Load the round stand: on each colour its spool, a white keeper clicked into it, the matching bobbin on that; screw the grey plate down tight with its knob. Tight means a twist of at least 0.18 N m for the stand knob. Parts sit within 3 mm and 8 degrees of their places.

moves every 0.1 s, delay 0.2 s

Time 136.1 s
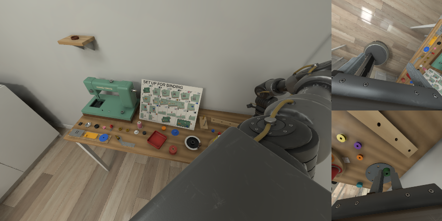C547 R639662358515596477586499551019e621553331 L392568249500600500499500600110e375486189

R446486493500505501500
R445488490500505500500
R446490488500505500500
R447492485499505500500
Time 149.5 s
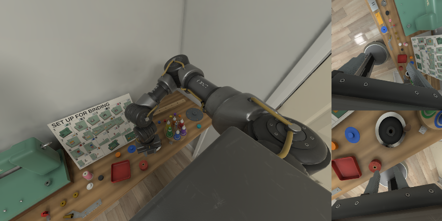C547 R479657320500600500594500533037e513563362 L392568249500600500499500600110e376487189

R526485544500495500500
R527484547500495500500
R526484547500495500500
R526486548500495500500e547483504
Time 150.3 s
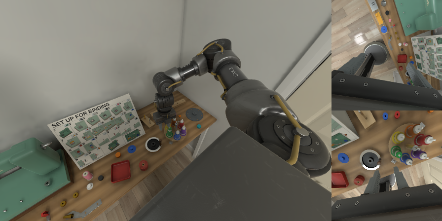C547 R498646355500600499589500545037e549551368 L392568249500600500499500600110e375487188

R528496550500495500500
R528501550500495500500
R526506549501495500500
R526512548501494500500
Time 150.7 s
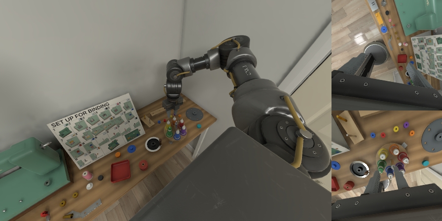C547 R510643376500600499585501552037e562547367 L392567249500600500499500600110e375486188

R525521544501495500500e500507500
R523529541501495500500
R519538534501496500500
R515546528500497499500
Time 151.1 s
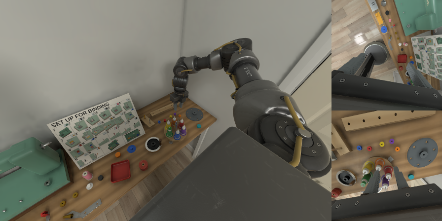C547 R520650395499600500581501558037e566549366 L392567249500600500499500600110e375486188

R510550518500498499500
R505549511501498500500
R502540505
R500528501
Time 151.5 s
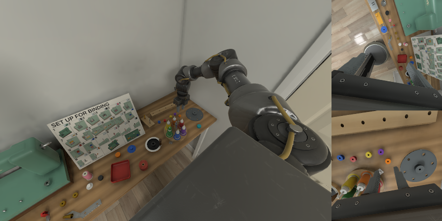C547 R526668405500600499579500562037e559560367 L392567249500600500499500600110e376486188

R500514499
R499505499
hold
hold
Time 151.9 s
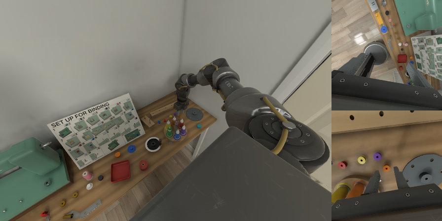C547 R527678406500600500578500562037e555568366 L392567249500600500499500600110e375486188

R500500500
R500504500
R500510500
R500515500
R500515500
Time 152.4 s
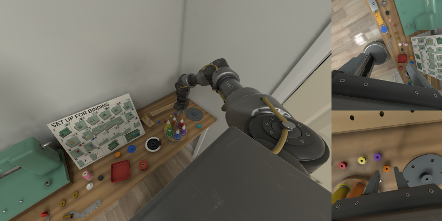C547 R526678406500600500578500562037e554569366 L392567249500600500499500600110e375486188

R500511500
R500505500
R500501500500500500500
hold
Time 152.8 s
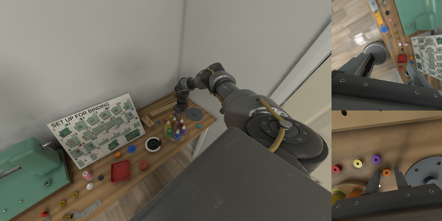C547 R527684406500600500578500562037e552573365 L392567249500600500499500600110e376486188

R500500500500500500473
hold
hold
hold
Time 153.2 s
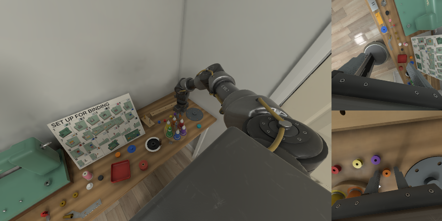C547 R527684406500600500578500562031e552574366 L392567249500600500499500600110e376486188

hold
hold
R500497500
R500494500
R500486500
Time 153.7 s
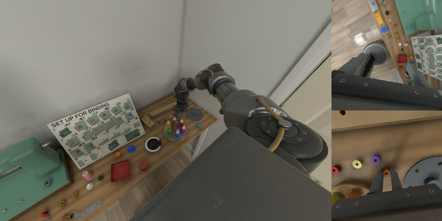C547 R526684406500600500578500562019e552574365 L392567249500600500499500600110e375486188

R500478499
R499467498
R498457495500499500500
R495452491499497500500
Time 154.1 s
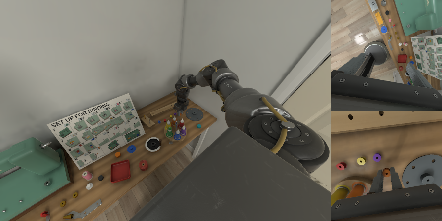C547 R526678406500600500578500562019e554570366 L392567249500600500499500600110e376486188

R492452485499495500500e515464501
R488460479499493500500e511469500
R485470473500491499500e508478500
R482484468500489499500
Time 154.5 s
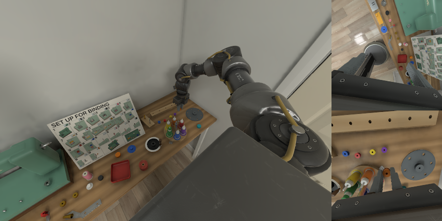C547 R524659401499600500575500566019e561557367 L392567249500600500499500600110e375487188

R480497465499488500500
R482507470499489500500
R487512478499492500500
R493511487500496500500
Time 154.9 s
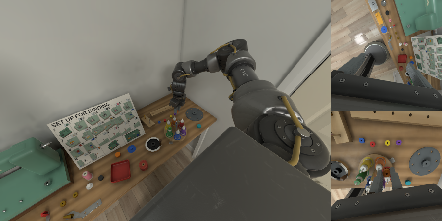C547 R516654389500600500564500577019e563551367 L392567249500600500499500600110e375486188

hold
R499501499
hold
hold
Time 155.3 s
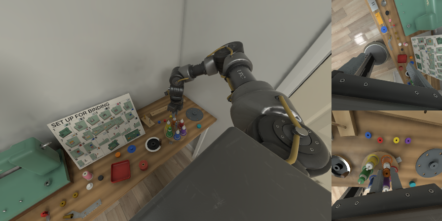C547 R514657384500600500560500580019e561553367 L392567249500600500499500600110e376486188

hold
R500501500
R501503500
R501505500
R501506500
R500506500
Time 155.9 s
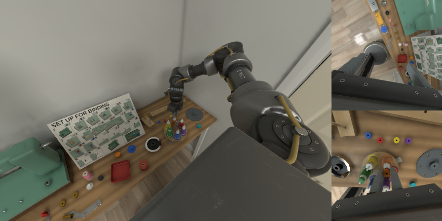C547 R514657384500600500560500580019e561553367 L392567249500600500499500600110e376486188

R500506500
R500506500
R500506500
R500505500
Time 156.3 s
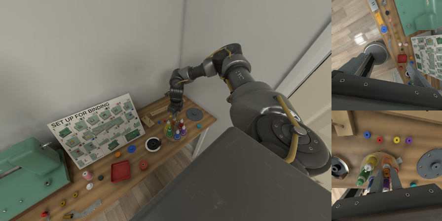C547 R514660384500600500560500580019e561555367 L392567249500600500499500600110e375486188

R500505500
R500506500
R500506500
hold
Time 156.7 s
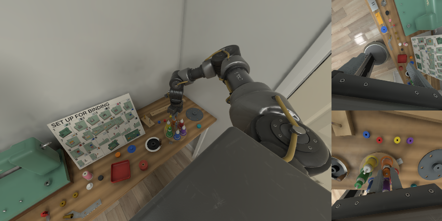C547 R514662384500600500560500580019e560556367 L392567249500600500499500600110e375486188

hold
hold
R501500500500500500510
hold
hold
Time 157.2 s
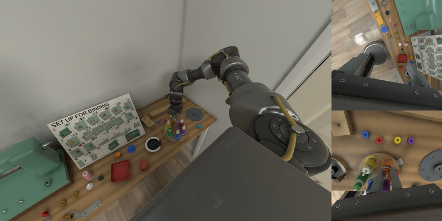C547 R514664384500600500560500580019e559557367 L392567249500600500499500600110e375486188

hold
R500496499
R500490499
R496482501500498500508
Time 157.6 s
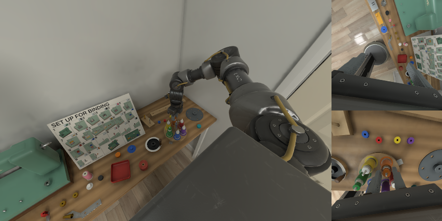C547 R514664384500600500560500580029e560557367 L392567249500600500499500600110e375486188

R490476503500494500500
R480476505500489500500
R471483506500485500500
R466493508500482500500
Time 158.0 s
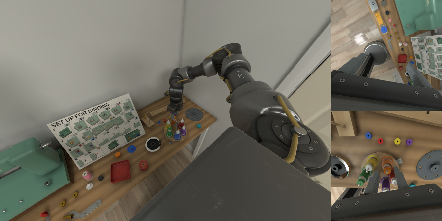C547 R512658385500600500557500582037e560554367 L392567249500600500499500600110e375486188

R463502509500480500500
R465514509500481500500
R467526508500482500500e455516499
R472538507500484500500e457522495
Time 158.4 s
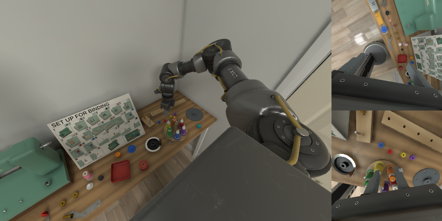C547 R500654388500600500536500593037e548551368 L392567249500600500499500600110e376486188

R479546505500488500500
R488545503500493500500
R495535501
R499522501501499501500
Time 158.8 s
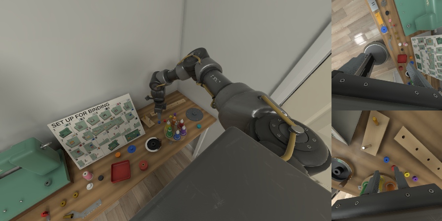C547 R489665390500600500516500599037e530561367 L392568249500600500499500600110e375487188

R500509500
hold
hold
hold
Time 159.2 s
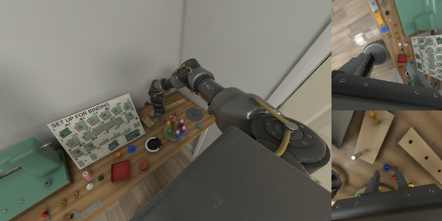C547 R486678391500600500511500599037e526568365 L392568249500600500499500600110e375487188

R500507500
R500514501
R500517500
R500513500
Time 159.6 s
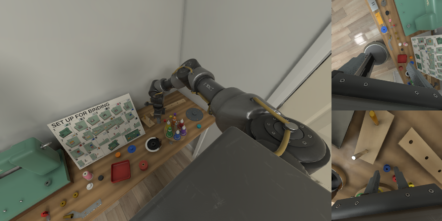C547 R487679391500600500512500599037e526569365 L392568249500600500499500600110e375487188

R500508500
hold
R500500500
R501499500500500500473
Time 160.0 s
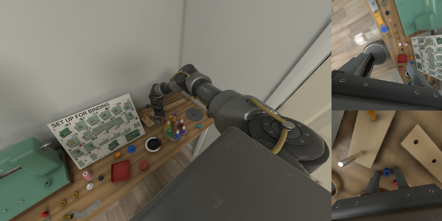C547 R487685391500600500511500599037e524573363 L392568249500600500499500600110e375487188

hold
R500500500
hold
hold
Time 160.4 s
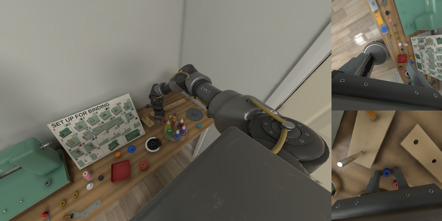C547 R487684391500600500511500599036e524573363 L392568249500600500499500600110e375487188

hold
R500499500
R500496500
R500491500
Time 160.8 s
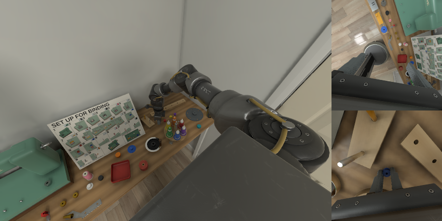C547 R487685391500600500511500599019e524573363 L392568249500600500499500600110e375487188

R500480499
R501470495500501500500
R502460487500502500500
R504454478499503500500
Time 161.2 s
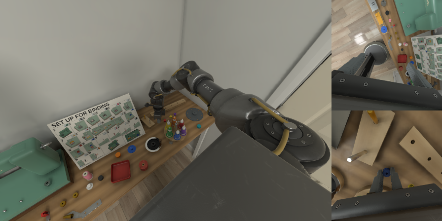C547 R487679391500600500512500599019e526570364 L392568249500600500499500600110e375487188

R508455469499505500500
R513461462499506499500
R521470458500507499500
R528477457499508499500e533483502
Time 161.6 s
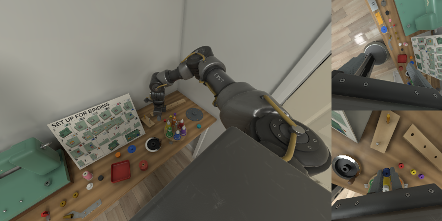C547 R489662381499600500517500599019e535557368 L392568249500600500499500600110e375487188

R536484460499509500500
R543490466499509500500
R548499473499508500500
R546505481499507500500
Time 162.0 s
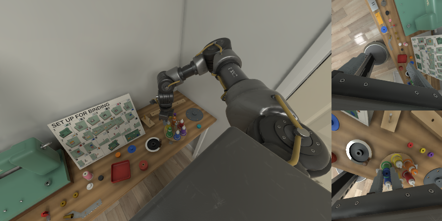C547 R501653365500600501528500596019e550550368 L392568249500600500499500600110e375487188

R534512489500505499500
R520515494500503499500
R508511498
hold
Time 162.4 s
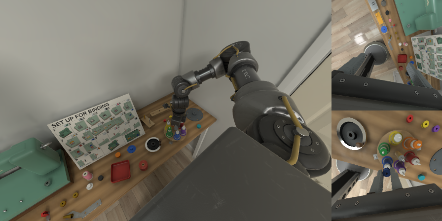C547 R516655358500600500536500593019e566552366 L392568249500600500499500600110e375487188

hold
hold
hold
R500501500
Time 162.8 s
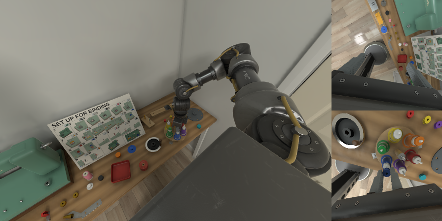C547 R518657357500600500537500593019e568554366 L392568249500600500499500600110e375487188

R500502499
R500504499
R500505499
R500506500
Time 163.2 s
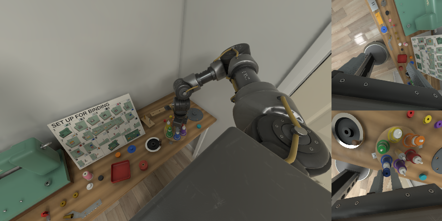C547 R518658357500600500537500593019e567554366 L392568249500600500499500600110e375487188

R500506500
R500506500
R500506500
R500505500
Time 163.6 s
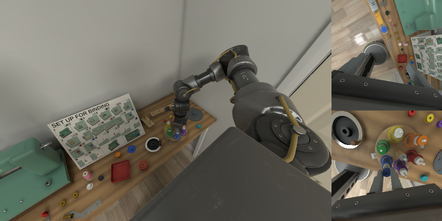C547 R518660357500600500537500593019e567555366 L392568249500600500499500600110e375487188

R500505500
R500506500e497500501
R500506500
R500504500
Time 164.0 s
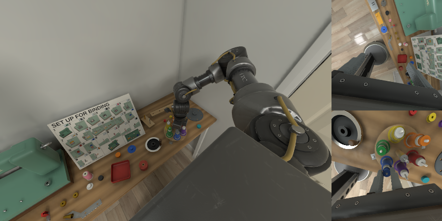C547 R518663357500600500537500593019e566557366 L392568249500600500499500600110e375487188

hold
hold
hold
R500500500500500500510
hold
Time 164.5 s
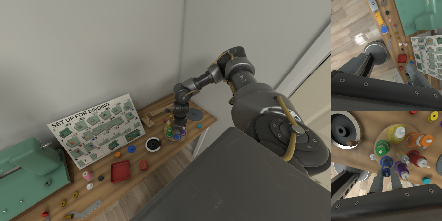C547 R518664357500600500537500593019e565557366 L392568249500600500499500600110e375487188

hold
hold
R500496499
R500490499
R499481502500501500508
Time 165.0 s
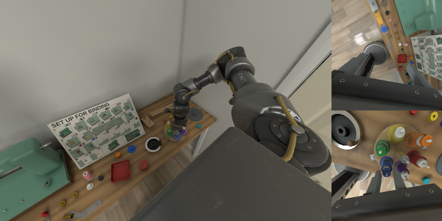C547 R518664357500600500537500593029e565557366 L392568249500600500499500600110e375487188

R497472506
R492468515500500500500
R485471527
R479480538
